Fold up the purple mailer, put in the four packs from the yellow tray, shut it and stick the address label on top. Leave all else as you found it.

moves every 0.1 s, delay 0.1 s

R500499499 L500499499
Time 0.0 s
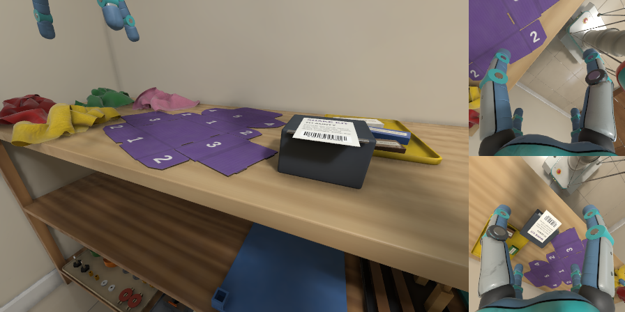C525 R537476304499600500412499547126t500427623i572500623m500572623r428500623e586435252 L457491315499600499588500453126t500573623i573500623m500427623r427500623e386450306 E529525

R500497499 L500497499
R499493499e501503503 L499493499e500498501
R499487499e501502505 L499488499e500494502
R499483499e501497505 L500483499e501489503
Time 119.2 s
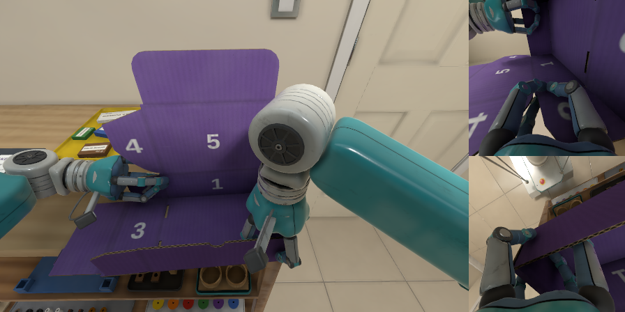C540 R518579289501600499466501594031t500470620i514500616m500514615r468500621e576542251 L468573315597519512493576436002t500508621i508500622m500493622r494500622e420545239 E500540

R502505497t500496502i510500505m500510505r497500502
R503504497t500503500i500500502m500501503r507500500
R503504497500501500500t500512498i489500497m500491499r519500496
R504503497t500520494i475500489m500477490r529500489
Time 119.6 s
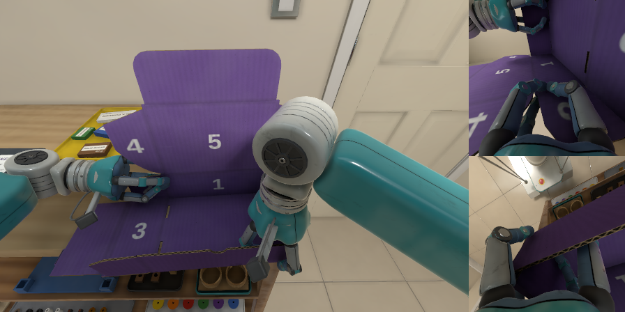C540 R518582288500600500467500594042t500467622i523500621m500522620r467500622e577543249 L468573315598519511492576436002t500508621i508500622m500493622r494500622e420545239 E500540

R503501496500501500500t500526488i468500479m500468479r537500479
R504500496i476500483r536500479
R503498496500501500500t500523488i486500493m500476485r538500477
R502497497t500520490i491500498m500478486r536500479
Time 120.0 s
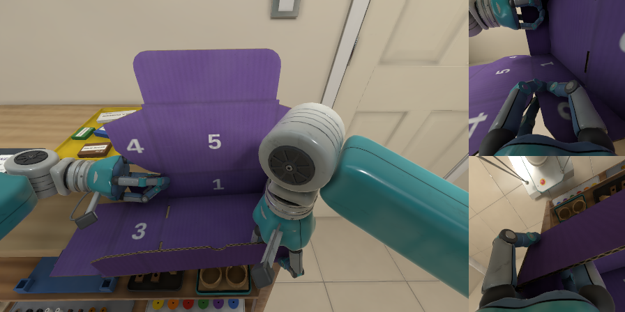C540 R520583287500600499469501595016t500479619i501500610m500508615r475500620e579543247 L468573315598519511492576436002t500508621i508500622m500493622r494500622e420545239 E500540

R503497497m500478485
R503498496500500500500i490500494m500477482
R503498496i488500492
R502497497501500501500i488500491r528500481
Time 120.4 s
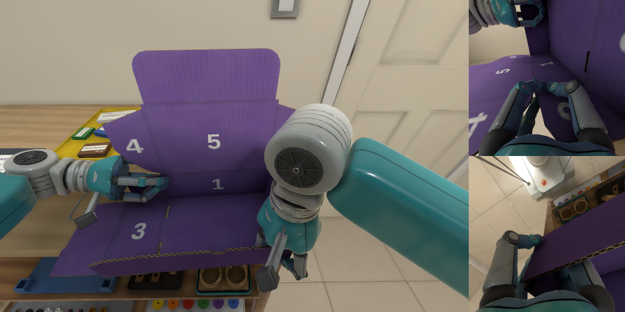C540 R521582285501600499471502596012t500483619i501500613m500508618r482500619e579544246 L468573315598519511493576436002t500508621i508500622m500493622r494500622e420545239 E500540

R503497497t500519490i485500490m500473479r530500480
hold
hold
Ri484500488r530500479
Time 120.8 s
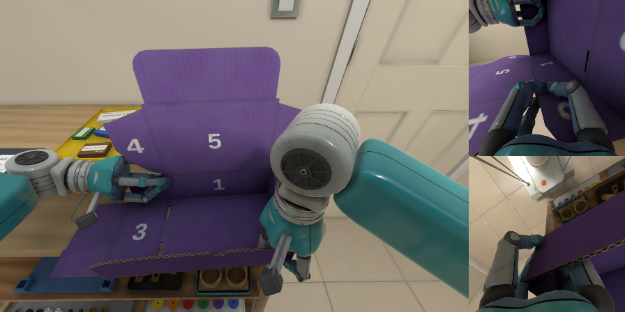C540 R522582285500600499472501596011t500484619i500500614m500508619r483500619e580544245 L468573314598519511493576436002t500508621i508500622m500493622r494500622e420545239 E500540

hold
L500499499500500500500
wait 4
L500499499500500500500
hold
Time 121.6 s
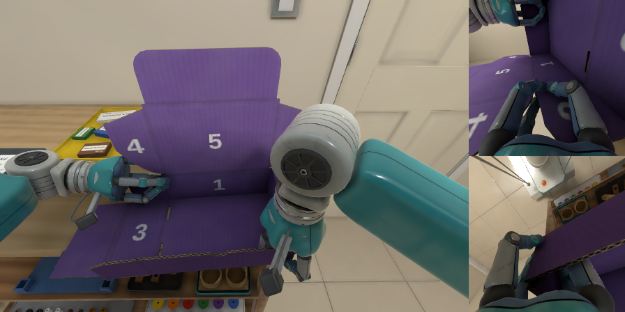C540 R522582285500600499471501596011t500484620i500500614m500508619r483500620e580544245 L469573314598519511493576435002t500508621i508500622m500493622r494500622e420545238 E500540

R500498499
hold
Lt500485490i477500483m500524482r524500481
Lt500498499i496500498m500504498r504500498
Lt500502500i501500500m500498500r498500500
L500499500t500503500i503500500m500496500r497500500
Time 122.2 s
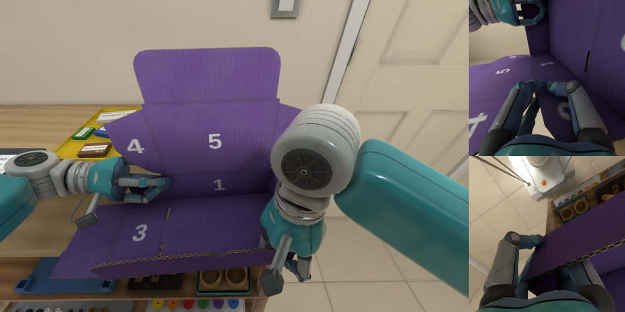C540 R523582285501600499471501596011t500484620i500500614m500508619r482500620e581544245 L469573314598518511493575435003t500508621i508500622m500492622r494500623e420546238 E500540

Ri485500488r529500479 Lt500503500i504500500m500496500r497500500
Lt500506500i507500500m500492500r492500500
Lt500509501i508500501m500491501r488500500
Rt500517489m500474478r529501480 Lt500510501m500491500r491500500
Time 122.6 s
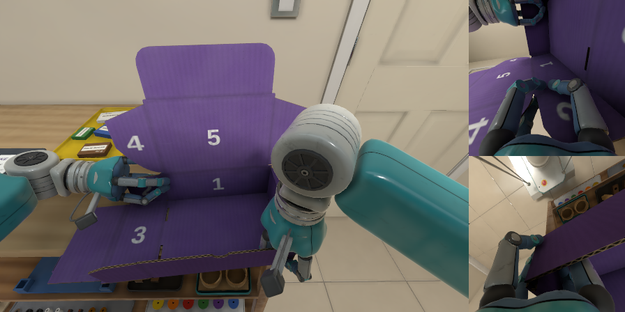C540 R523582285500600499471501596011t500484619i500500614m500508619r483500620e581544245 L468573314598519511493576435012t500513622i512500622m500487623r490500623e420545238 E500540

Lt500508501m500496500r495500500
Li502500501m500499500
L494498499501500503500t500500501i503500500m500499500r498500500
L477497498501501510500t500498500
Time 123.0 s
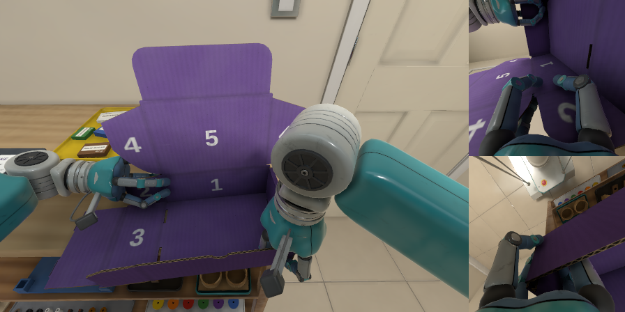C540 R522582285500600499471501596011t500484619i500500614m500508619r483500620e581544245 L468573314598519511493576435029t500523623i518500623m500480623r481500623e420545238 E500540

Ri485501489m500475479r528501481 L461496496499501513500t500499500i505500500m500497500r496500500
L453495495499500511500t500500499
L455494490t500502499m500497500r497500500
L465492482499499499500i502500500
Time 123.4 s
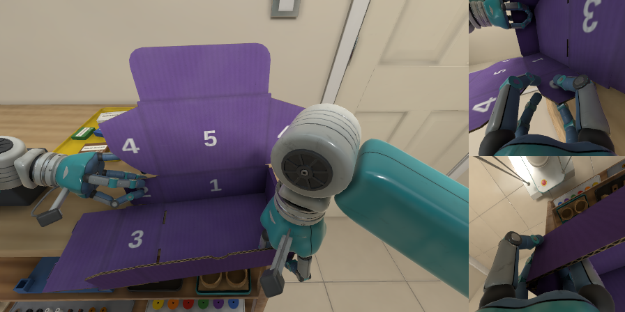C540 R522582285500600499471501596011t500484619i500500614m500508619r483500620e581544245 L454572313594534510481573435031t500523623i522500623m500478623r478500623e410544236 E500540

L483489474499499496500t500498499i497500499m500502499r503500499
L506485467498499498500t500492497i490500496m500510496r511500496
Rt500515491i486501489r527501482 L528484470497498502500t500500501i499500501m500500501r501500501
L547486483496498505500t500498500i495500499m500504499r505500499
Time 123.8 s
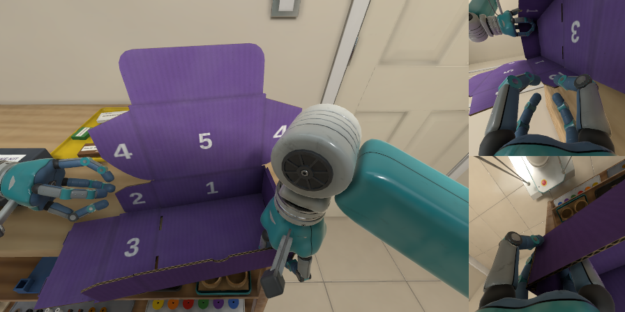C540 R522582285500600499470501596010t500485619i500500614m500508619r483500620e581544245 L446568302594532511483572433029t500521622i520500622m500479622r480500622e406545225 E500540

L558489497497499506500t500492497i487500494m500513494r513500494
Ri486501490r526501483 L562491505498500506500t500498501i500500501m500500501r499500501e528507508
L563492508498499506500t500495498i493500497m500507497r507500497e531505514
L563493509497499506500t500504503i506500504m500493504r494500504e532503517
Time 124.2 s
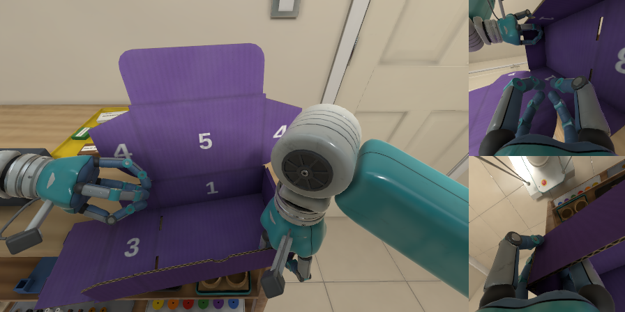C540 R522582285500600499470501595010t500485619i500500614m500508619r483500620e581544245 L470563299591541511478568429014t500515620i511500619m500488619r489500619e415548221 E500540

L561493508498499505500t500499500i499500500m500501500r501500500
Rt500514492i487501490r526501484 L559493508498499505500t500492496i489500494m500511495r511500494
Ri487501490r526501484 L554494508498499505500t500498501i501500502m500500502r499500502
Ri487501491r525501484 L547494506498500505500t500495498i494500497m500506497r506500497
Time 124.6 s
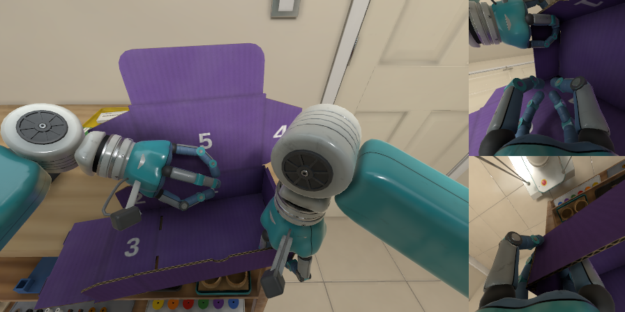C540 R522582285500600499470501595010t500485619i500500614m500508619r483500620e581544245 L497561303587548511474563427015t500515621i512500620m500487620r488500620e429549230 E500540

Rt500513492i487501491r525501484 L539495505499500504500t500505503i507500504m500494504r493500504
Ri488501491m500476479r524501484 L530496504499499503500t500499500i498500500m500502500r502500500e522496510
Rt500512493i488501492m500476480r524501486 L521497502t500492497i489500495m500511495r511500495
Ri489501492r524501486 L510497500t500501501i501500501m500499501r499500501
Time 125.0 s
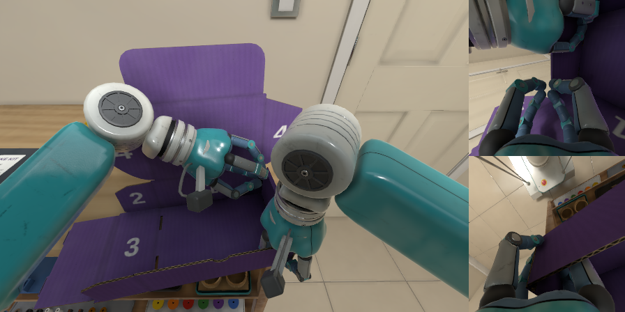C540 R522582285500600499470501595010t500485619i500500614m500508619r483500620e581544245 L514559306584554510471559425013t500514622i511500621m500488621r489500621e440547237 E500540

Ri489501492r523501486 Lt500503502i506500503m500495503r494500503
Ri489501492r523502486
Ri489501493r523502486
Ri490501493m501476480r523502486
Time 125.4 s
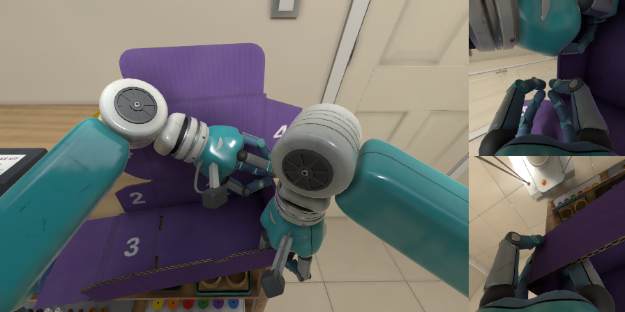C540 R522582285500600499470501595010t500485619i500500614m500508619r483500620e581544245 L517559306583554511471559425013t500514623i512500622m500487623r488500622e442546237 E500540

Rt500511494i490501493m501476480r523502487 L500499500m500499500
Ri490501493m501476480r522502487 L505501505500498500500
Ri490502493m501476480r522502487 L511502511500496500500
Ri490502494m501476480r522502487 L511504511500496500500
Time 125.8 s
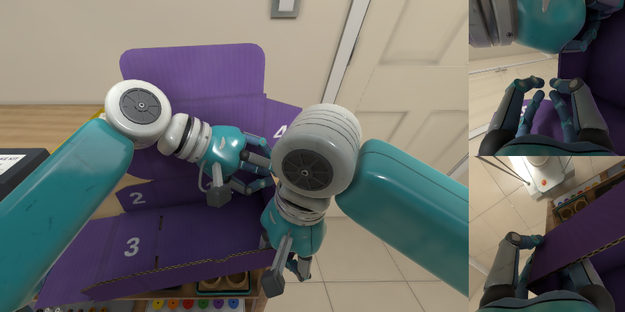C540 R522582285500600499470501595010t500484620i500500614m500508619r483500620e581544245 L519560308583554512473559424016t500515623i514500623m500486623r486500623e443546238 E500540

Rt500513492i488502491m501475477r524502485 L507507507500497500500
Rt500516490i485501488m501471472r528502481 L502510503
R501498499i484501487m501471471r529502480 L500510500
Ri484501487m501471471r529502480 L500508499
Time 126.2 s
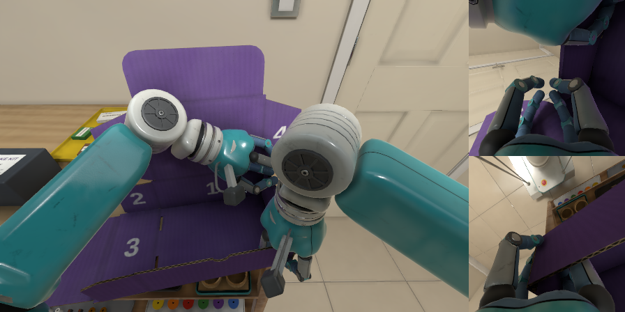C540 R523582285500600499470501596010t500485620i500500614m500508619r483500620e581544245 L521563311583554515475559423016t500515623i514500623m500486623r486500623e445545239 E500540

R501498499i484502487m501471471r529502480 L499507499
R501498499i484502487m501471471r529502480 L499508498r497500501
R501498499i484502487m501471470r528502480 L498509498r495500502
R501499499i484502487m501470470r528502480 L498511498t500504502r494500503
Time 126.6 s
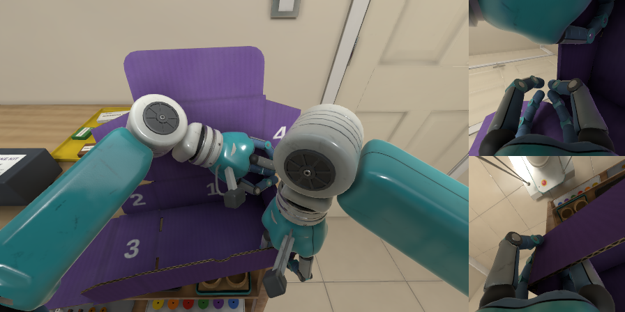C540 R523582285500600499470501595010t500485620i500500614m500508619r483500620e581544245 L521564311583553516476560424012t500511621i514500623m500486623r490500621e445545239 E500540

R501500499i484502487m501470470r528502480 L497513499t500506503r491500504
R501500499i484502487m501470470r528502480 L496516498t500508504r490500505
R501501499i484502487m501470469r528502480 L496519498t500509504r488500505
Ri484502487m501470469r528502480 L495521498t500510505r486500506
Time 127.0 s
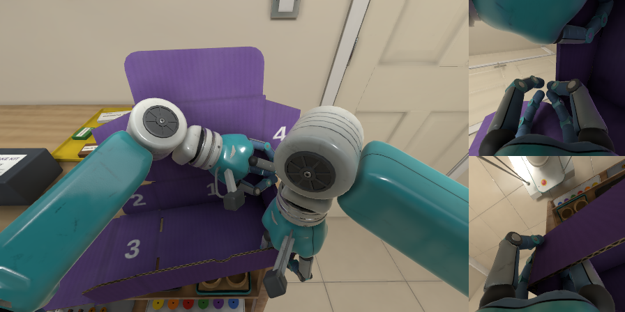C540 R523583285500600500470500595010t500485619i500500614m500508619r483500620e581544245 L521565312584552517477561424010t500509620i514500623m500486623r493500620e445546239 E500540

R501502499i484502487m501470469r528502480 L496520498t500513505r484500506
Ri484502487m501470469r528502481 L496520498t500515506r482500507
R501502500i484502487m501470469r528502481 Lt500517507r480500508
Rt500515491i484502487m501470468r528502481 Lt500518507r478500508
Ri484502487m501470468r528502481 Lt500520507r476500508
Ri484502487m501470468r528502481 Lt500521508r475500508
Ri484502487m501470468r528502481 Lt500523508r473500509
Ri484502487m501470468r528502481 Lt500524508r471500509
Ri484502487m501470467r528502481 L496515498t500526509r469500509
Ri484502487m501470467r528502481 L496508498t500528509i501500500m500499500r467500509
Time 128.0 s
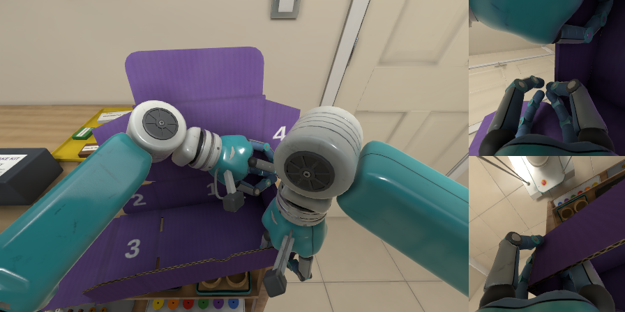C540 R523583285500600499470501595010t500485619i500500614m500508619r483500620e581544245 L521565312584552517477562425009t500508620i514500623m500486623r493500620e444546239 E500540

R501501499i484502487m501470467r528502481 L497502499t500530508r465500508
R501500499i484502487m501470467r528503481 L498498499498500502500t500529506i502500500m500498500r467500506
Ri484502487m501470467r528503481 L499494500499499502500t500526504r470500504
Rt500514491i484502487m501469466r528503481 L499492500t500520503r476500503
